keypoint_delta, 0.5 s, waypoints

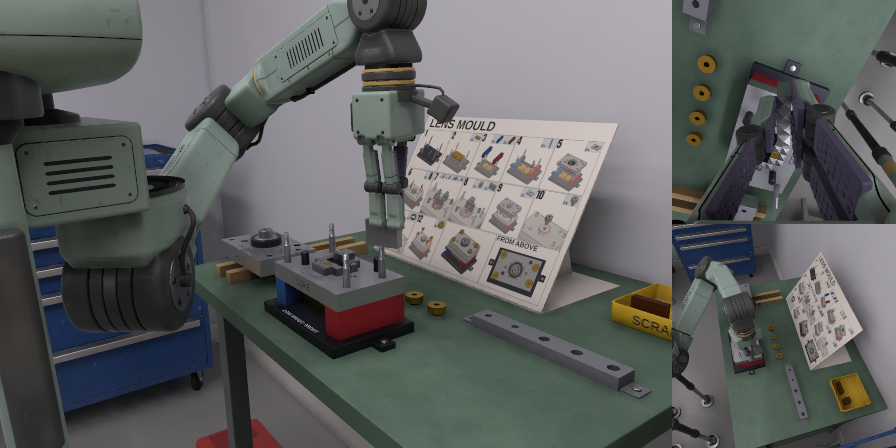R 63 157 679, 1 100 0, -61 0 -80, 11. Base. Camera 1188, -1 24 97, 100 4 0

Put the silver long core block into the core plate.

R439519571496501485499500513 B500500500
